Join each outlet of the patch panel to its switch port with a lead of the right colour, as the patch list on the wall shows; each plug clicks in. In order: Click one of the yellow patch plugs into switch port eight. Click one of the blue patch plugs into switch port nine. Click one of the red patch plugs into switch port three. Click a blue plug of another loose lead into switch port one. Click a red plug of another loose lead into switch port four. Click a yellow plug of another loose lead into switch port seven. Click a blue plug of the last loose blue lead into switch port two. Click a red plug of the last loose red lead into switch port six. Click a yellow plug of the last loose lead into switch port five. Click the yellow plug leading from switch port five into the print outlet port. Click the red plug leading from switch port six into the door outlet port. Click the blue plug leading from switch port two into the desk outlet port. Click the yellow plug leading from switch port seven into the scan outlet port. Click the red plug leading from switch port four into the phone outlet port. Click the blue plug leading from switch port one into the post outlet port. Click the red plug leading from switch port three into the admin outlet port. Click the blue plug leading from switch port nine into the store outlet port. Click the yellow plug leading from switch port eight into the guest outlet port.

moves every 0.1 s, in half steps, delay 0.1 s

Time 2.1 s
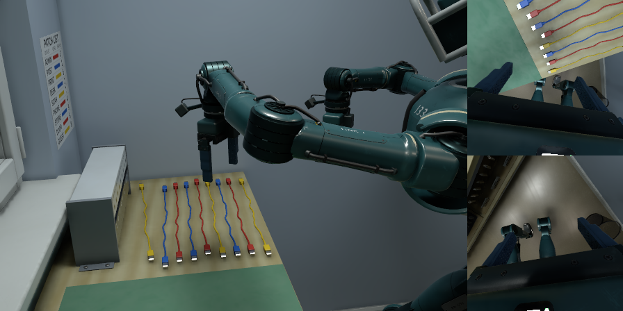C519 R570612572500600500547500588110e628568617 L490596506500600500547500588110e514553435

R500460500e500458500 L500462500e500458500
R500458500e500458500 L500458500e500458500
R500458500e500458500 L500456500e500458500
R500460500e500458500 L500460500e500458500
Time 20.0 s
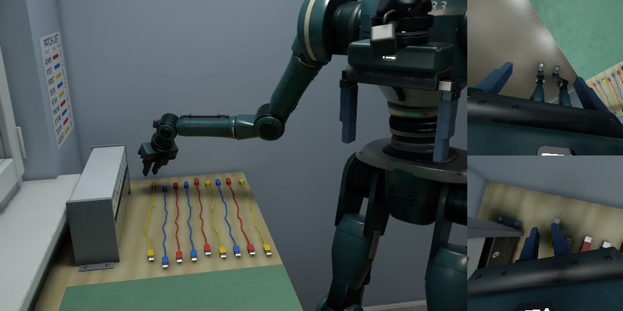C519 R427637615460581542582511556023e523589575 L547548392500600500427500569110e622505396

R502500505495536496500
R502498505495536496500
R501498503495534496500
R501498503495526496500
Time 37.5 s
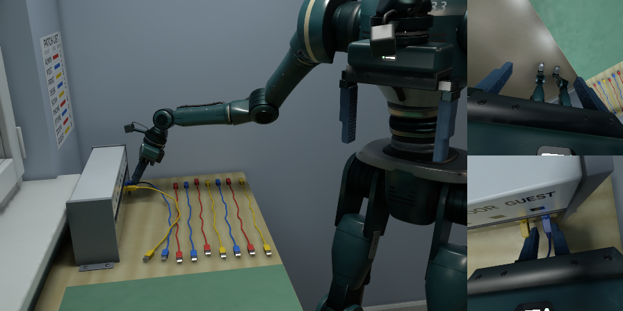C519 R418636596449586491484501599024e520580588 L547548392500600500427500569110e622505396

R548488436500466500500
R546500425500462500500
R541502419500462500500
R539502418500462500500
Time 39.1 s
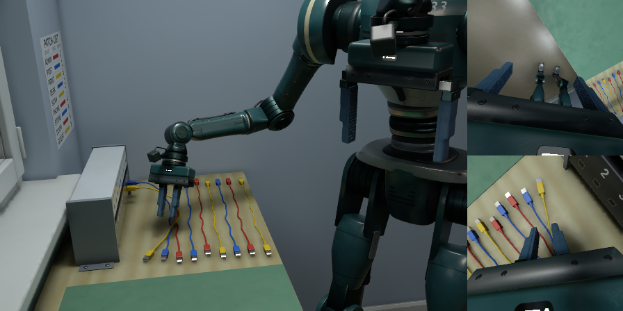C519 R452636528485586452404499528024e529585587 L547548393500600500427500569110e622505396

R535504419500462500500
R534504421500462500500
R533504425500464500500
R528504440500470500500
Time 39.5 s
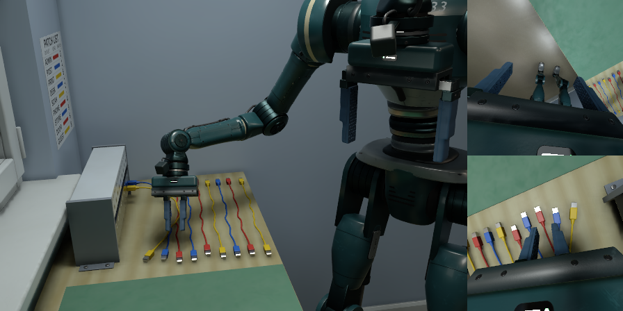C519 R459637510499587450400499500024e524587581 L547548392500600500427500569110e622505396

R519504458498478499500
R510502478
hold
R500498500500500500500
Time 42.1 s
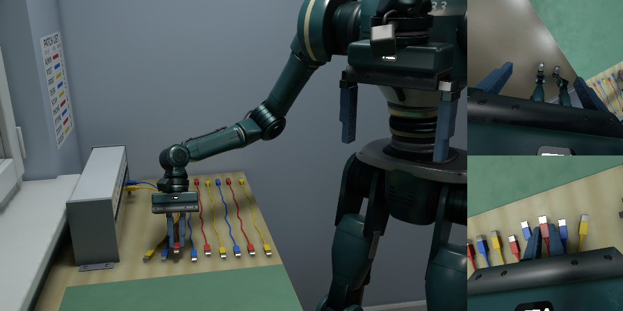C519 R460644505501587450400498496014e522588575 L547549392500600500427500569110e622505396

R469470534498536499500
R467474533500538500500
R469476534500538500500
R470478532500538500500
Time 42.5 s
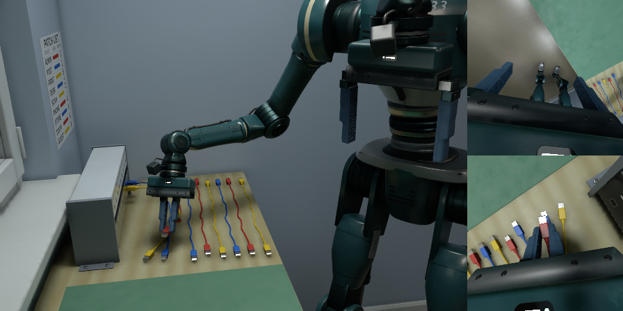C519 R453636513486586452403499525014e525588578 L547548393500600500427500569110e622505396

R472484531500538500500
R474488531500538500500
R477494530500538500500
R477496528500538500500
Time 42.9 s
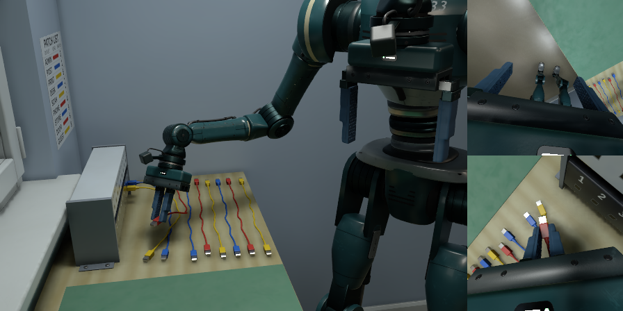C519 R447633520473586457414499551014e528589579 L547549392500600500427500569110e622505396

R478496526502538501500
R478496526502536501500
R477496528500536500500
R479498529500538500500
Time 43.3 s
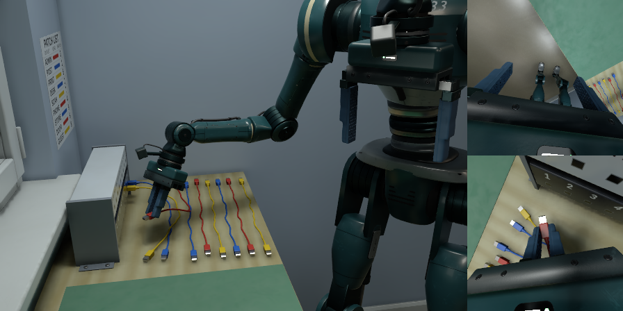C519 R442632526463586466432499573014e530591578 L547548392500600500427500569110e622505396

R480498527500538500500e511514476
R480498527500538500500
R479506522500538500500
R479514518500536500500
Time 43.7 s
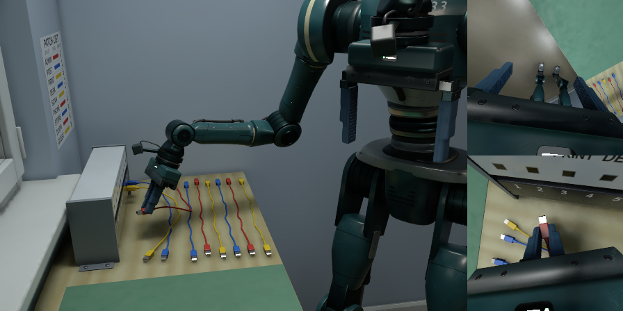C519 R438632531455586477455500589014e532593573 L547549392500600500427500569110e622505396

R480520514502536501500
R481522510502536501500
R485520507500528500500
R490514505500520500500
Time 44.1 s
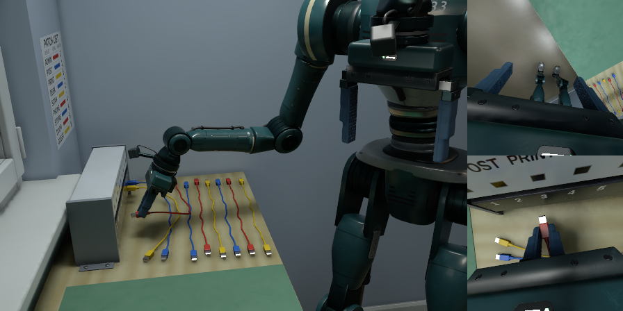C519 R433636534450586490480500598014e532595566 L547548392500600500427500569110e622505396

hold
R500502500
R500500500
hold
R498500499
R489504500
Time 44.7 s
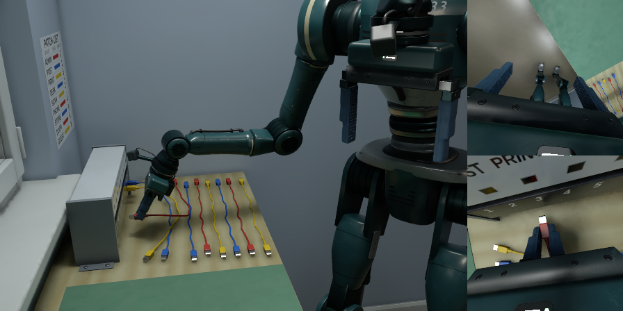C519 R432637535450586493486500599014e532596563 L547548392500600500427500569110e622505396

R478506501498502499500
R477504500
R481500500
R482500496
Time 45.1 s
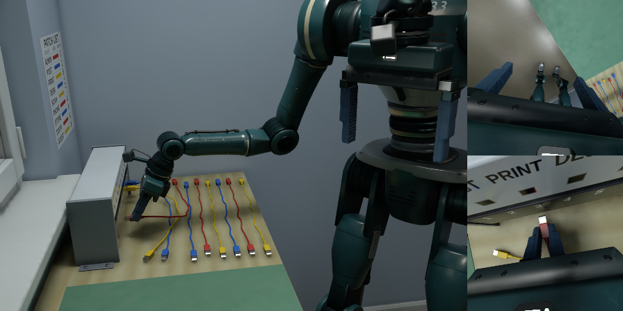C519 R429638535450586493487501599014e529595562 L547548392500600500427500569110e622505396

R482502496
R480502497
R478500496
R478500496499498502500
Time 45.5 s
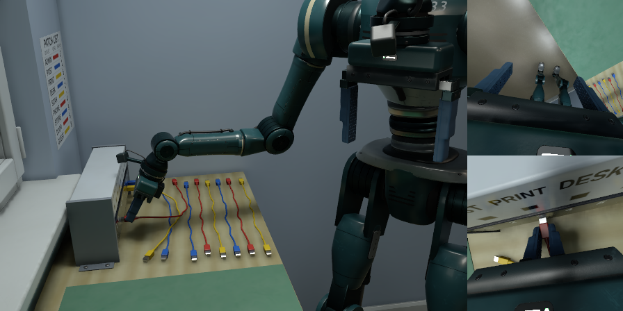C519 R426638535450586493487501599014e525594560 L547548393500600500427500569110e622505396

R476502496
R479502495
hold
hold
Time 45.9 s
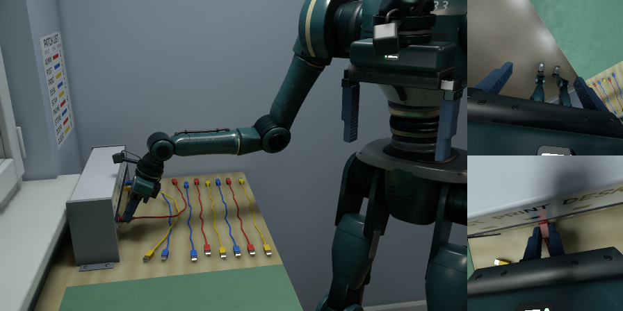C519 R424638535451587493487501599014e523593560 L548548393499600500427500569110e622505396

R484500497
R492500497
R501500498
R503500499
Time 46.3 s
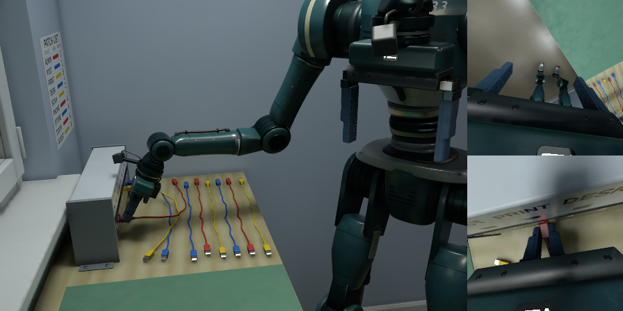C519 R424638534450587493487500599014e523593560 L547548393500600500427500569110e622505396

hold
R501500498500500500500
hold
R503500499500500500510
hold
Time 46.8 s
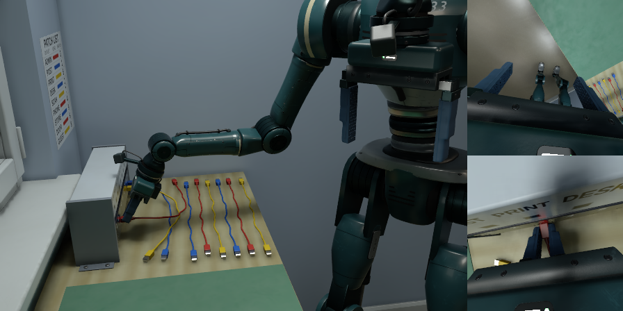C519 R424638534450586493487500599014e524593560 L547548392500600500427500569110e622505396

hold
hold
R502496501
R515480499500494500500
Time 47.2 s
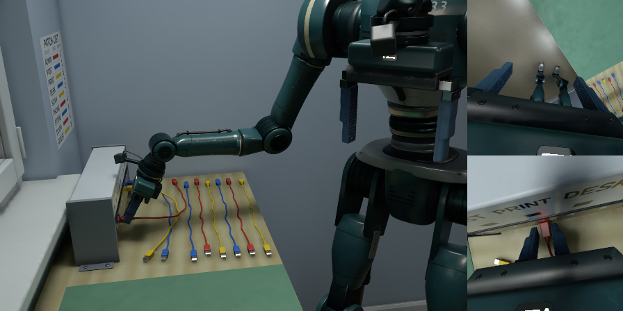C519 R424638534450586493487500599024e524593560 L547548392500600500427500569110e622505396

R531464496500486500500
R538472488500476500500
R536488481500466500500
R534498476500462500500
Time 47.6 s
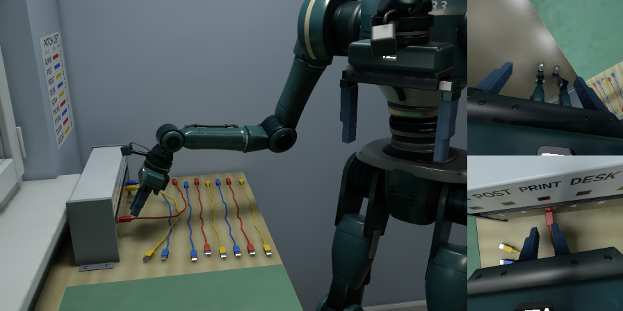C519 R431633532451586486474500597024e528594564 L547548393500600500427500569110e622505396

R535498474498462499500
R536498475498462499500
R536498477500460500500
R536500475500460500500
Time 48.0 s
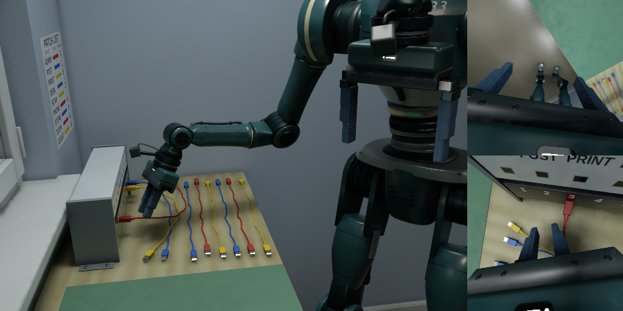C519 R437632528456586474451500587024e531593571 L547548392500600500427500569110e622505396

R535502474500462500500
R535506474500462500500
R535508474500462500500
R535506474500460500500e498494512
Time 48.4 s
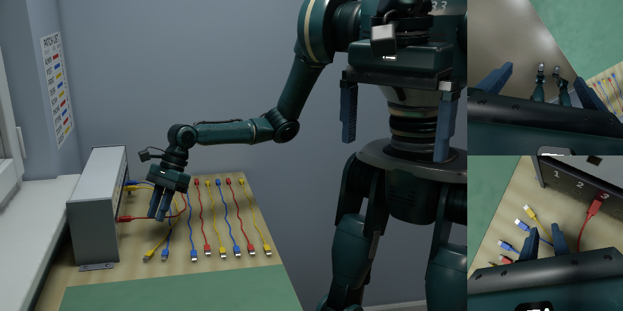C519 R446633521466586462425499566024e532591577 L547548392500600500427500569110e622505396

R536506475500460500500
R536508477500462500500
R534508476500462500500
R535506474500462500500
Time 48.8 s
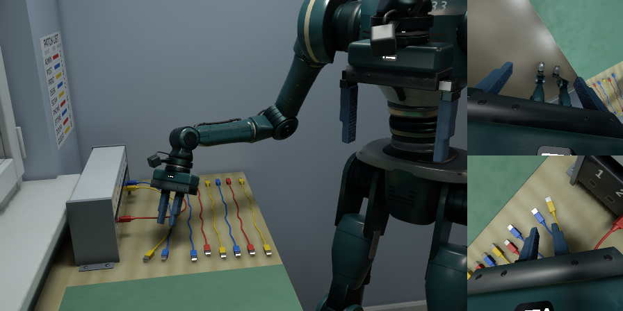C519 R453635516476586455411499545024e531590580 L547548392500600500427500569110e622505396

R536506475500462500500
R536506477500462500500
R536508477499462497500
R536508477500462500500
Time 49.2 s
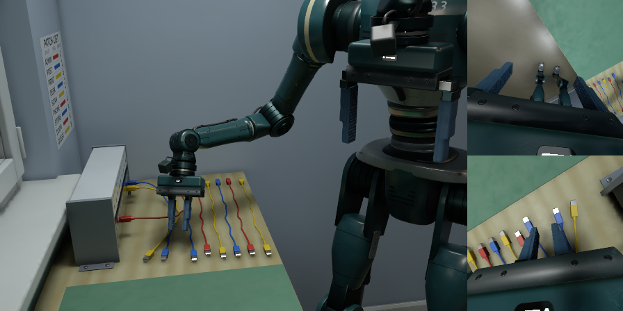C519 R461636510492586450401499514024e528588581 L547548392500600500427500569110e622505396

R533506480500462500500
R527504484500470500500
R519504488500480500500
R511502493500488500500
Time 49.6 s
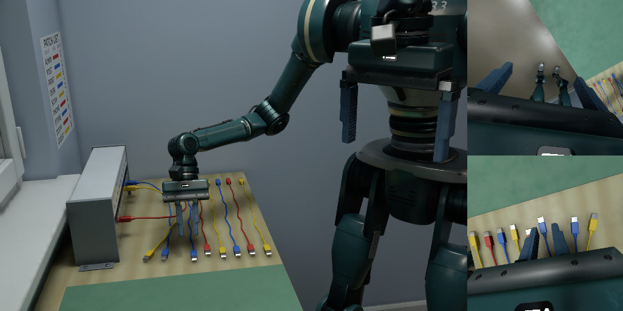C519 R468638506504586450401498490024e525587581 L547548392500600500427500569110e622505396

hold
R500500500
hold
R502506501
R503528497500504500500
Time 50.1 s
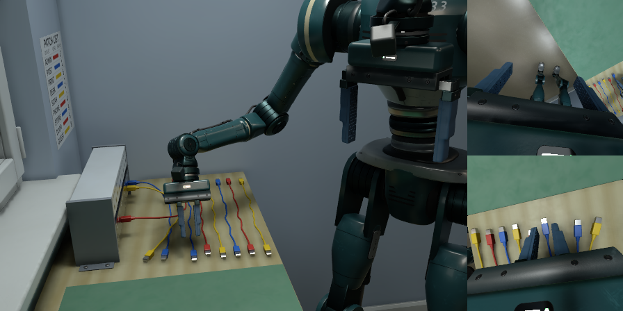C519 R468638506506586450401498486024e524587581 L547548392500600500427500569110e622505396

R506550494
R506552494
R503544497500502500500
R500528500
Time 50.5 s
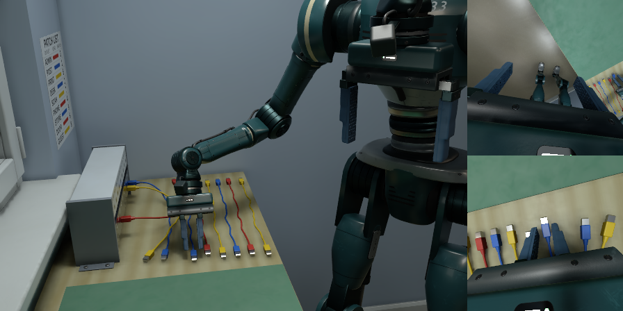C519 R470647505505586450401499488024e526589578 L547548392500600500427500569110e622505396

R500514500
hold
hold
R500502500500500500476
hold
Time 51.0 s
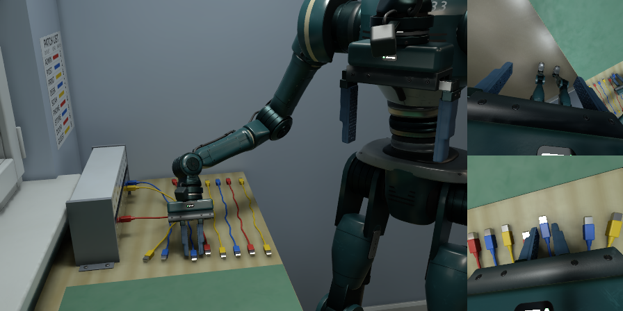C519 R469650505504586450401499489024e526589577 L547548392500600500427500569110e622505396

hold
hold
hold
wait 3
R495472502500506500500e505500504
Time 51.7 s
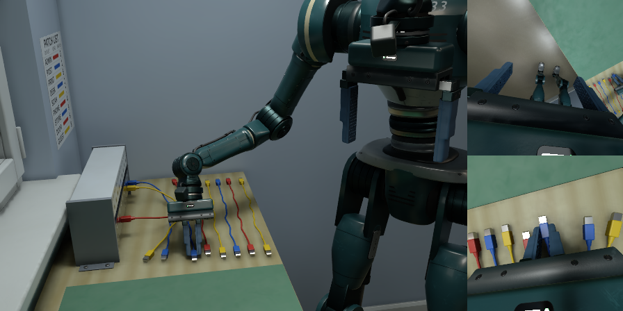C519 R469650505504586450401499489014e526589577 L547548393500600500427500569110e622505396

R486444504500514500500
R476444507500524500500
R467462510500532500500
R465474509500538500500
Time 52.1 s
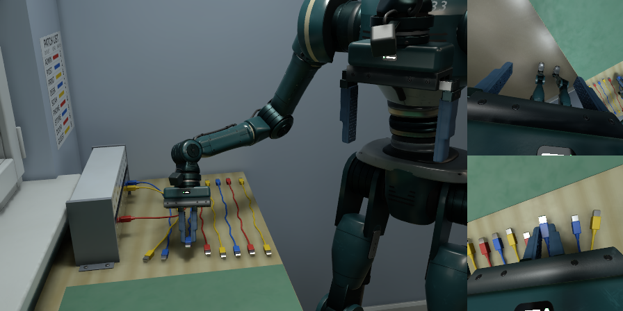C519 R466641506498586450400499502014e527589579 L547548392500600500427500569110e622505396

R463476508500540500500
R464476511500538500500
R463476510500538500500
R465482509500538500500
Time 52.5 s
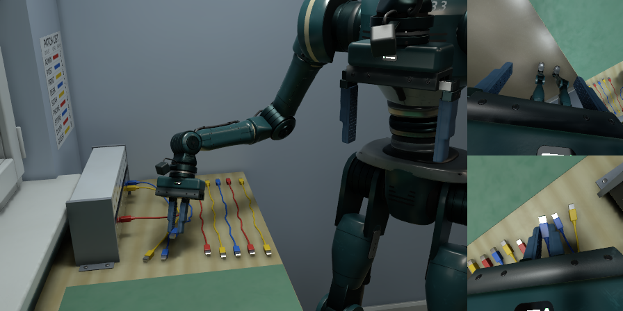C519 R458635508484586452405499530014e529590578 L547548392500600500427500569110e622505396

R468488506500538500500
R468492506500538500500
R466494505500538500500
R468496506500538500500e508514467
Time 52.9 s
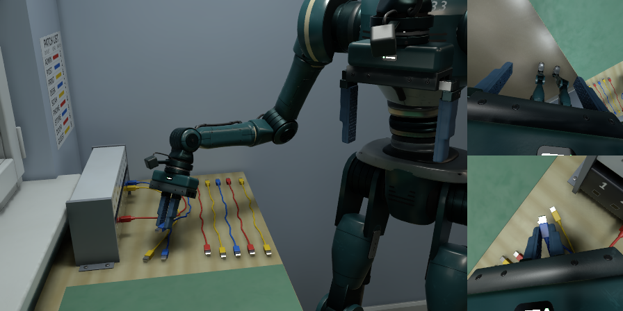C519 R451633510471586458417499556014e530592575 L547548392500600500427500569110e622505396

R470498506502538501500
R470498506502538501500
R468496506500538500500
R468498506500540500500
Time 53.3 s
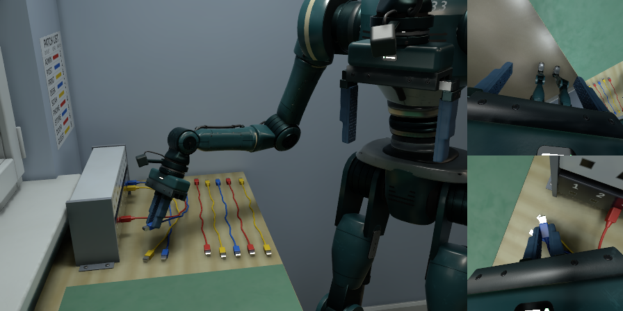C519 R445632511462586467434499575014e531594568 L547548392500600500427500569110e622505396

R473500505500538500500
R476508507500538500500
R478514509499538502500
R480520510499538502500
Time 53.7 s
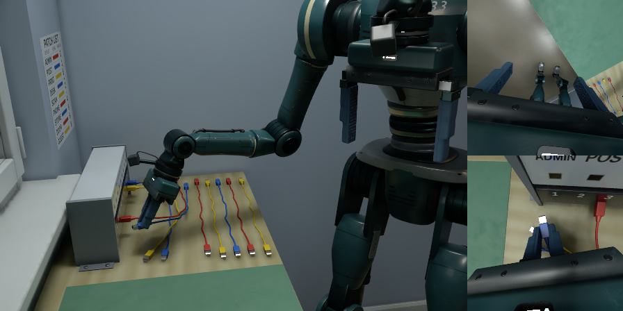C519 R438633513453586480461500592014e530596560 L547548392500600500427500569110e622505396

R482520509500536500500
R487518506500528500500
R492512506500520500500
R495506502500512500500
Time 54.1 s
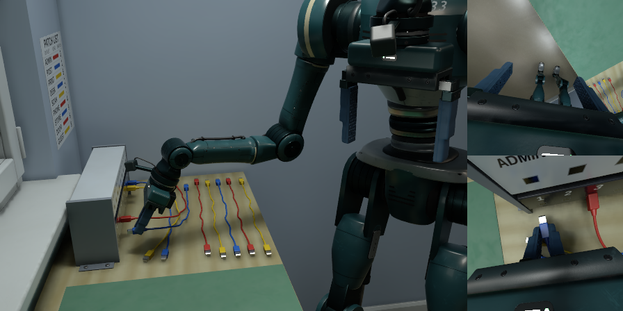C519 R435637514450586491484501599014e531597552 L547549392500600500427500569110e622505396

hold
hold
hold
R492502499
R481504500502498501500
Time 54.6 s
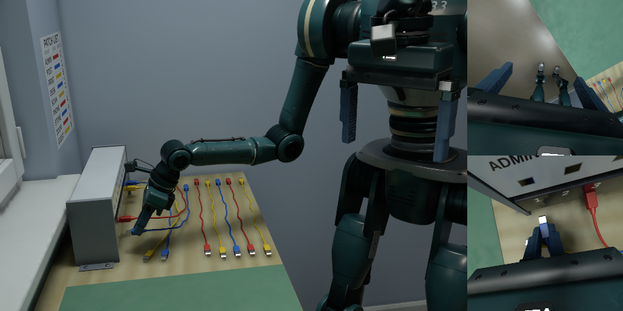C519 R435638515449586493488501599014e531597551 L547548392500600500427500569110e622505396

R479504499
R484502498
R484500497
R480500495
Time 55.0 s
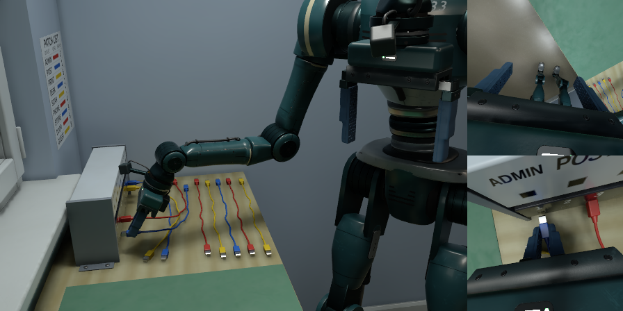C519 R431638514449586493487500599014e528596550 L547549392500600500427500569110e622505396

R480502497
R478500496
R476500496
R474500495
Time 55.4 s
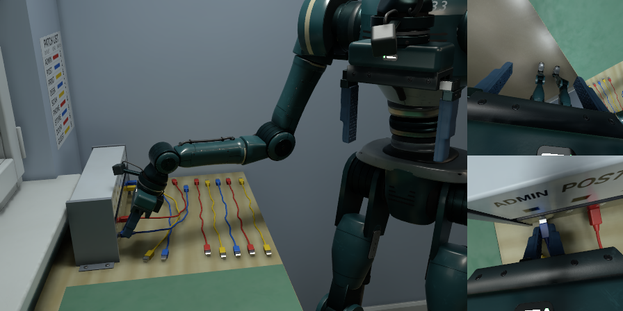C519 R427638514450586494487500599014e524594548 L547548393500600500427500569110e622505396

hold
hold
R482500496
R484500497
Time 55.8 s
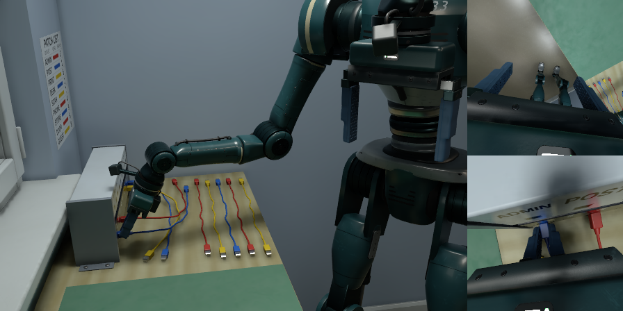C519 R426638514451587494487499599014e522593547 L547548393499600500427500569110e622505396

R492500497
R502500501
R504500499
hold
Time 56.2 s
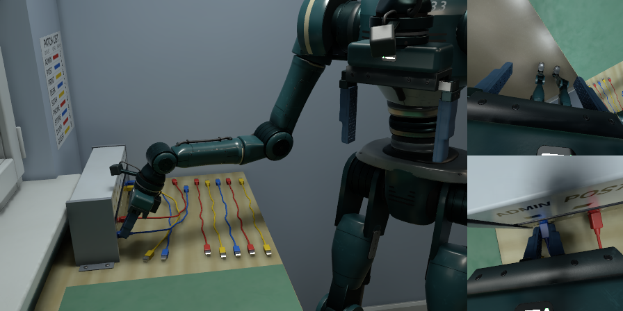C519 R426639514450586494487499599014e523594548 L547549392500600500427500569110e622505396

hold
R503500499500500500510
hold
hold
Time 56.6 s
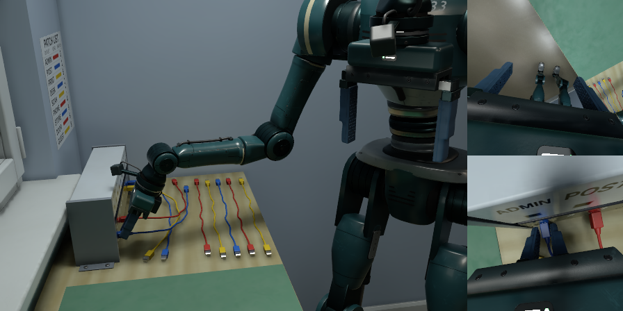C519 R426639514449586494487500599020e524594548 L547548392500600500427500569110e622505396

hold
R510490501500496500500
R527470503500492500500
R537466503500482500500
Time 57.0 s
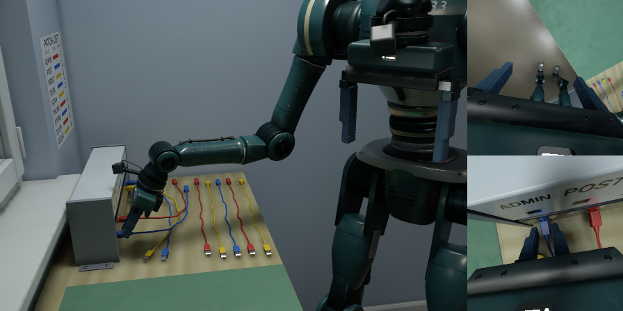C519 R427638514449586493486500599024e525594548 L547549392500600500427500569110e622505396

R540480501500470500500
R540494499499462497500
R541498498499460497500
R541496498500462500500
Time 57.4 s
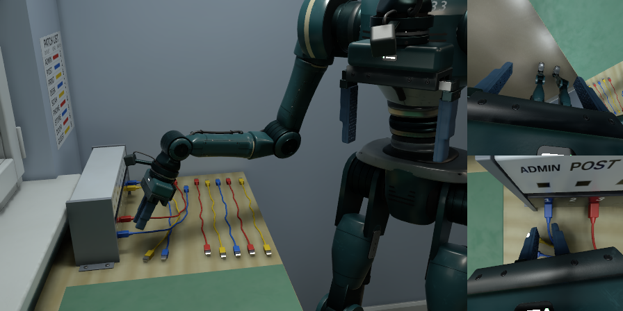C519 R436633514452586483466500594024e530596557 L547548392500600500427500569110e622505396

R541496498500462500500
R541500498500462500500
R539502497500460500500
R539504497498460499500
